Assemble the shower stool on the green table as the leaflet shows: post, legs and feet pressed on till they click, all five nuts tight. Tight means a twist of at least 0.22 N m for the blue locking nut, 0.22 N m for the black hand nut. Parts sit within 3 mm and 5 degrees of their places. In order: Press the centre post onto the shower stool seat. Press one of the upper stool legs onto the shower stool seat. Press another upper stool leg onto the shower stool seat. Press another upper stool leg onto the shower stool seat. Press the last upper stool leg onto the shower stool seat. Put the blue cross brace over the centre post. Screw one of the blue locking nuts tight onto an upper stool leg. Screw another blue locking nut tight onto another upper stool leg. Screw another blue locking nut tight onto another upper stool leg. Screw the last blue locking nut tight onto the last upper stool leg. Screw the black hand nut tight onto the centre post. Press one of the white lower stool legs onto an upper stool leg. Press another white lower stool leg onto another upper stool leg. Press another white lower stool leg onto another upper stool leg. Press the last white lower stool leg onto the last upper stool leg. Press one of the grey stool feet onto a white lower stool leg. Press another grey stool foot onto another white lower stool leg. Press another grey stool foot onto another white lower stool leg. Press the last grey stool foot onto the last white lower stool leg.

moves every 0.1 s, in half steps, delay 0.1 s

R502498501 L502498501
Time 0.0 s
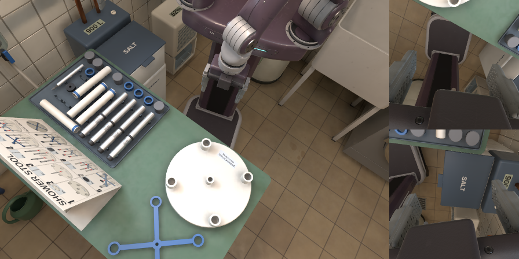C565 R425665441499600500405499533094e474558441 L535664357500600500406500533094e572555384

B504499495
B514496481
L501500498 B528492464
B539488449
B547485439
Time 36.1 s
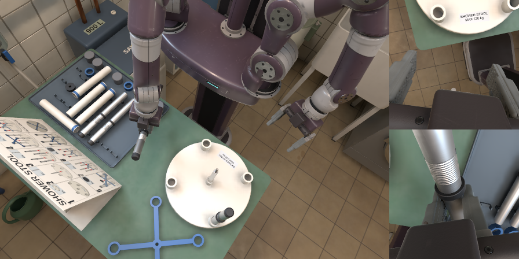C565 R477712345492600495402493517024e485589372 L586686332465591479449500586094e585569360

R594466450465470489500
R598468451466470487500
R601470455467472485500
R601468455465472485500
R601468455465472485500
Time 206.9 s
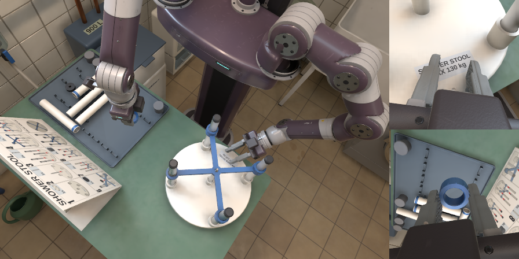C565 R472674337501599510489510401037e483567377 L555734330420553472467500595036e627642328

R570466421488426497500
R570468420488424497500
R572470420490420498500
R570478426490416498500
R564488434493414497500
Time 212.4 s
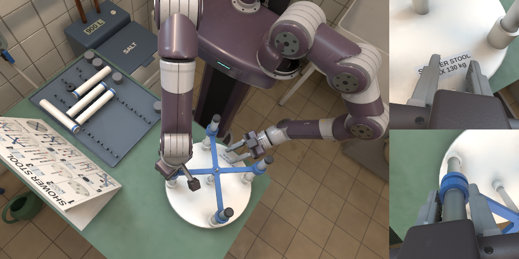C565 R502694303500600499577501564037e500591356 L555734330420553472467500595036e627642328

R499504502500568500500
R499502502500526500500
R499502502500506500500
hold
hold
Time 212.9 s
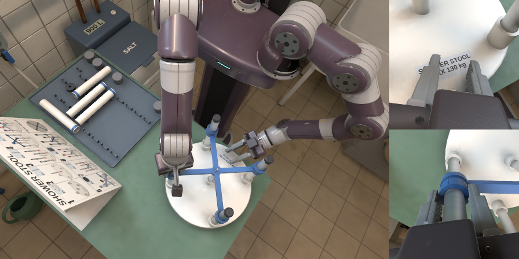C565 R502694303500600499596500528037e500591356 L555734330420553472467500595036e627642328

R499502502500500500511
hold
R500502500
hold
R499498502500492500500
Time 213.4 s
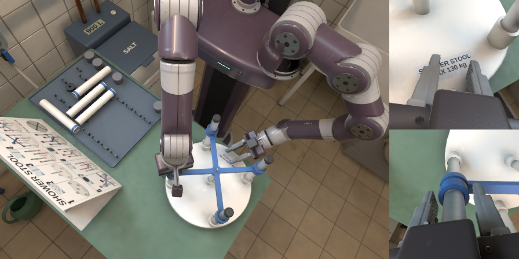C565 R502695303500600499596500528048e500591355 L555734330420553472467500595036e627642328

R499498502500454500500
R499500502500414500500
R499500502500392500500
R497500501500388500500
R497498501500388500500
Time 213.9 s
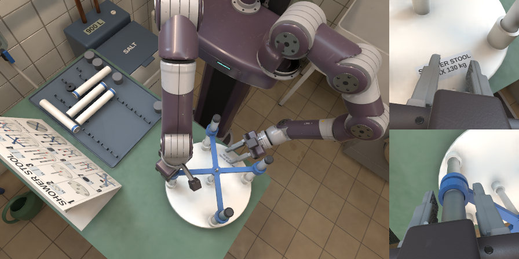C565 R502695303499600499561501580048e500591356 L555734330420553472467500595036e627642328

R499498502501388498500
R500498500501388498500
R500500500500388500500
R499500502500388500500
R499500502500388500500
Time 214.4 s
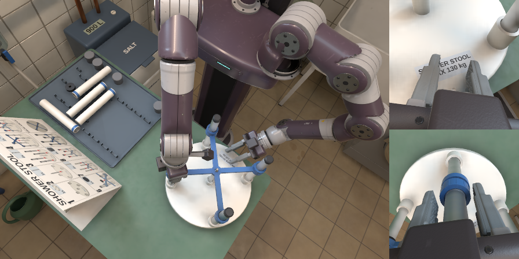C565 R502695303500600499472501596048e500591355 L555734330420553472467500595036e627642328

R497500501500388500500
R497500501500388500500
R499498502500388500500
R499500502500388500500
R500500500500386500500
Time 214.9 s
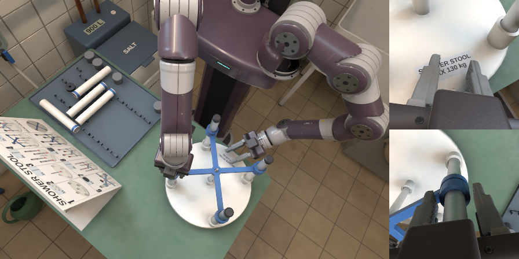C565 R502695303500600499401500516048e499591355 L555734330420553472467500595036e627642328

R500500500500388500500
R499500502500388500500
R499500502500388500500
R497500501500388500500
R497500501500388500500
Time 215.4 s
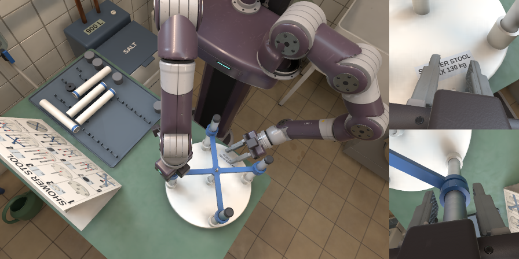C565 R502695303500600499436500423048e499591355 L555734330420553472467500595036e627642328

R499500502500388500500
R499500502500388500500
R499500502500388500500
R499500502500388500500
R500500500500388500500
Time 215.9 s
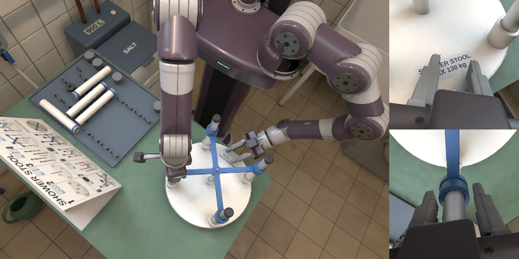C565 R502695304500600500534500406048e499591355 L555734330420553472467500595036e627642328

R500500500498388499500
R497500501498388499500
R497500501500394500500
R499500502500434500500
R499500502500476500500
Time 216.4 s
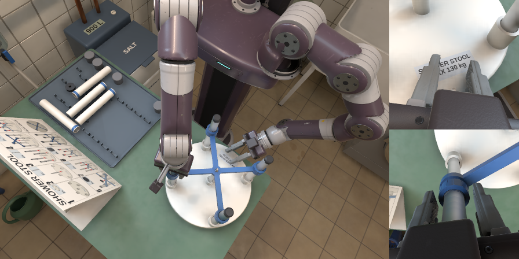C565 R502695303500600500597500476048e499591355 L555734330420553472467500595036e627642328

hold
hold
R500500500500500500482
hold
hold
hold
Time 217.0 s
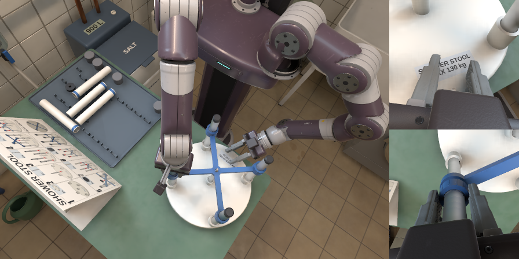C565 R502695303500600500598500480037e500591355 L555734330420553472467500595036e627642328

R499500502500526500500
R499500502500570500500
R499500502500600500490
R499500502500612500500
R500500500500612500500e501506503
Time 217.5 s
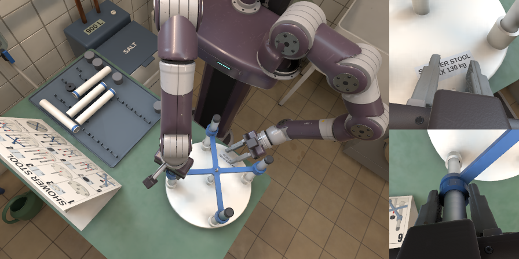C565 R502695303500600499581500441037e499591355 L555734330420553472467500595036e627642328

R500500500500612500500
R499500502500612500500
R500500500500614500500
R500500500500614500500
R500500500500612500500
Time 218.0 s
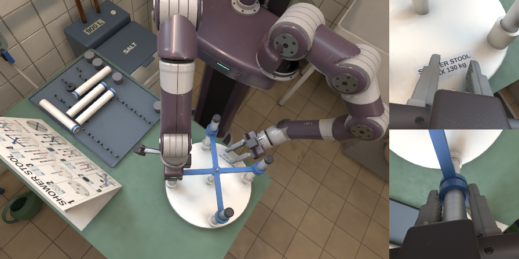C565 R502695303500600499491499400037e499591355 L555734330420553472467500595036e628642327

R500500500500612500500
R500500500500612500500
R500500500501612498500
R500500500501614498500
R500500500501612498500
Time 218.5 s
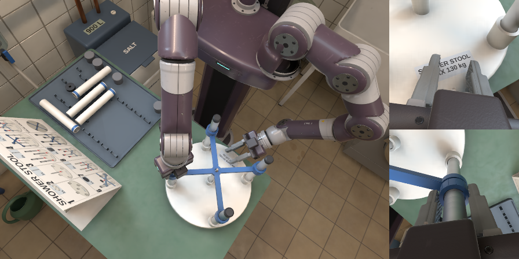C565 R502695304500600499410499457037e500591355 L555734330420553472467500595036e628642327

R500500500500612500500
R500500500500614500500
R500500500501612498500
R500500500501614498500
R500500500498612499500
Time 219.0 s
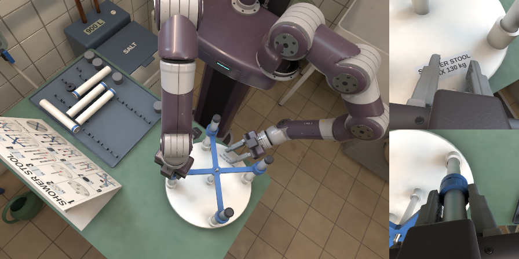C565 R502695304500600499417500556037e500591355 L555734330420553472467500595036e628642327

R500500500498614499500
R498500499500614500500
R498500499500612500500
R499500502500612500500
R499500502500614500500
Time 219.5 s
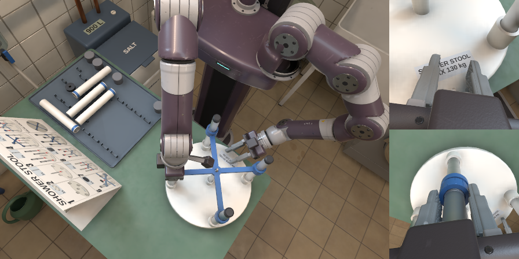C565 R502695303500600499505501600037e500591355 L555734330420553472467500595036e628642327

R499500502500612500500
R499500502500612500500
R499500502500614500500
R499500502500590500500
R499500502500544500500
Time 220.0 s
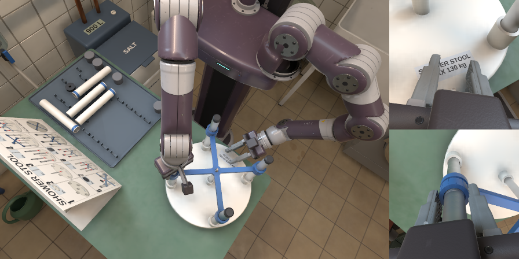C565 R502695303500600499589500546037e500591355 L555734330420553472467500595036e628642327

hold
hold
R499500502500500500511
hold
R499500502500492500500
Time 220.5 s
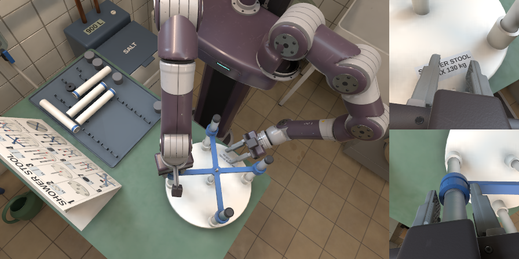C565 R502695303500600499596500528048e500591355 L555734330420553472467500595036e628642327

R499500502500454500500
R499500502500412500500
R500500500500392500500
R498500499500388500500
R497500501500386500500
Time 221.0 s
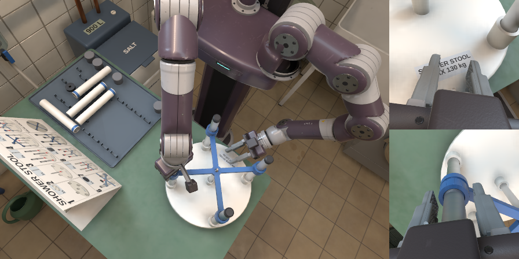C565 R502695304500600499576501565048e500591355 L555734330420553472467500595036e628642327

R499500502500386500500
R499500502500388500500
R499500502500388500500
R497500501500388500500
R497500501500388500500
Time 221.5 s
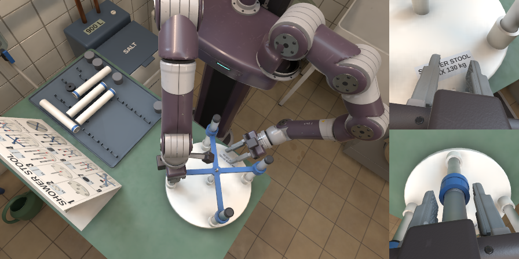C565 R502695303500600499482501598048e500591355 L555734330420553472467500595036e628642327

R500500500500388500500
R500500500500388500500
R499500502500388500500e500510504 Le495502498
R497500501502388501500
R499500502502388501500
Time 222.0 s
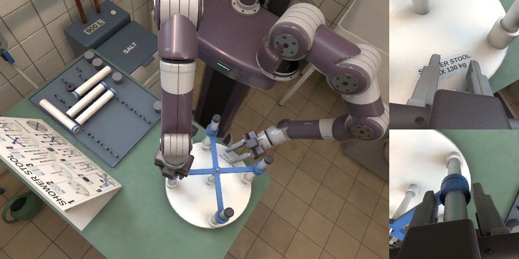C565 R502695303500600499406500535048e500591356 L555734330420553472467500595036e628642328

R500500500500388500500
R498500499500388500500
R497500501500388500500
R499500502500388500500
R499500502500388500500
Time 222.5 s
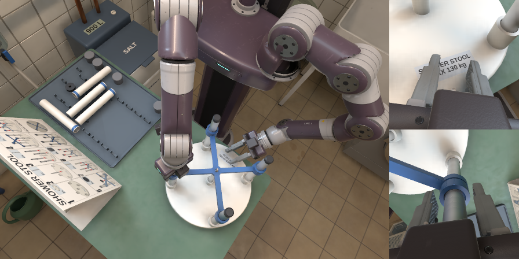C565 R502695303500600499429499430048e499592356 L555734330420553472467500595036e628642328

R500500500500388500500
R498500499500388500500
R497500501500388500500
R499500502500388500500
R499500502500388500500
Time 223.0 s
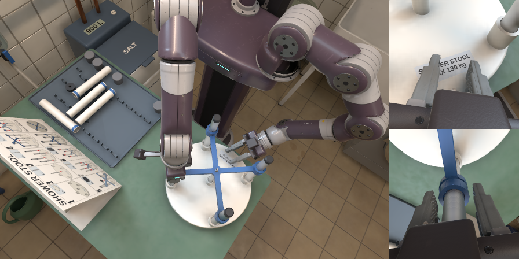C565 R502695303500600499514499401048e500592356 L555734330420553472467500595036e628642328

R499500502500388500500
R499500502500388500500
R499500502500394500500
R497500501500434500500
R497500501500476500500
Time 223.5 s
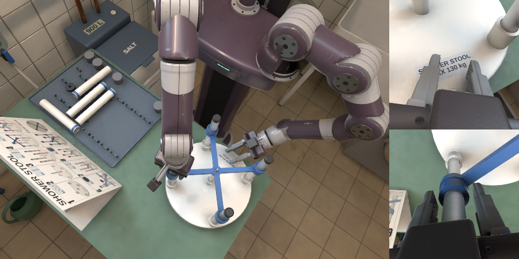C565 R502695304499600499592500461048e500592356 L555734330420553472467500595036e628642328

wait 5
R497502501
hold
hold
R497502501501500498482
hold
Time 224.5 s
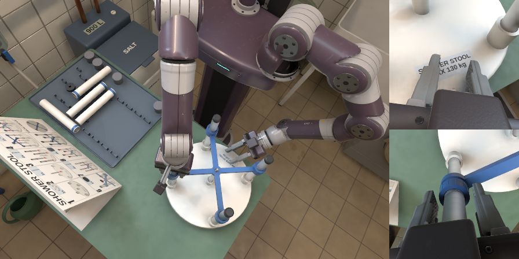C565 R502695303499600499598500480048e500592356 L555734330420553472467500595036e628642328

hold
hold
R499502502500508500500
R499502502500546500490
R499502502500588500500
R499502502500610500500
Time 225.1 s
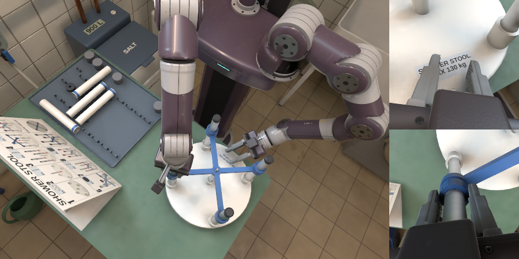C565 R502695304499600499597500474037e500591356 L555734330420553472467500595036e628642328

R499502502500614500500
R497502501501614498500
R497502501501614498500
R499502502500614500500
R499502502500614500500
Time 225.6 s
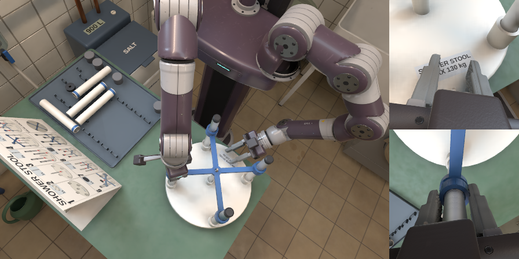C565 R502695303500600499522499402037e499591355 L555734330420553472467500595036e628642328

R497502501500614500500
R497502501500614500500
R499502502500614500500
R499502502500614500500
R499502502501614498500
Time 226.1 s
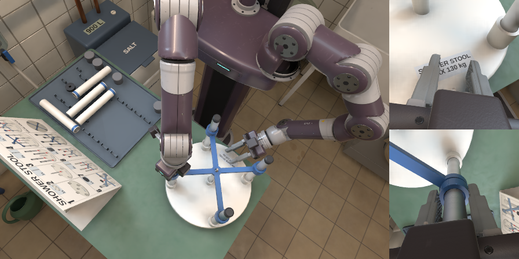C565 R502695303500600499428499431037e499591356 L555734330420553472467500595036e628642328

R497502501501614498500
R499502502501614498500
R499502502500614500500
R499502502500614500500
R497502501501614498500
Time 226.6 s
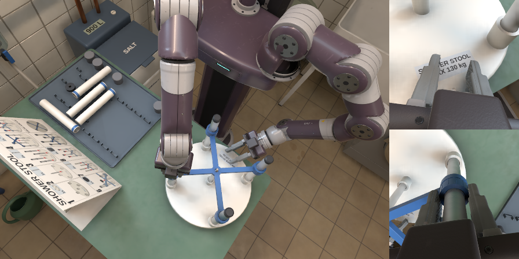C565 R502695304500600499404500527037e500591355 L555734330420553472467500595036e628642328

R497502501501614498500
R499502502500614500500
R499502502500614500500
R497502501500614500500
R497502501500612500500
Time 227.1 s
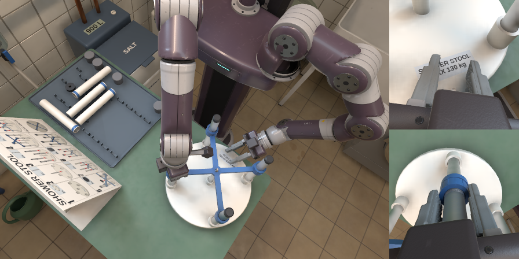C565 R502695304500600499465501594037e499591355 L555734330420553472467500595036e628642328

R499502502500614500500
R497502501500614500500
R497502501500612500500
R499502502500612500500
R499502502500606500500
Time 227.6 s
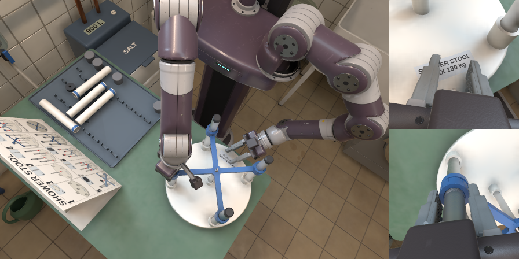C565 R502695303500600499570500571037e499591355 L555734330420553472467500595036e628642328

R497502501500568500500
R499502502500526500500
hold
hold
R497502501500500500511
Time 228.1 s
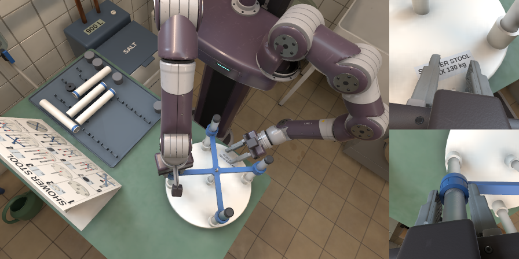C565 R502695303500600499596500528037e499591355 L555734330420553472467500595036e627642328

hold
hold
R499502502
R499502502500492500500
R499502502500456500500
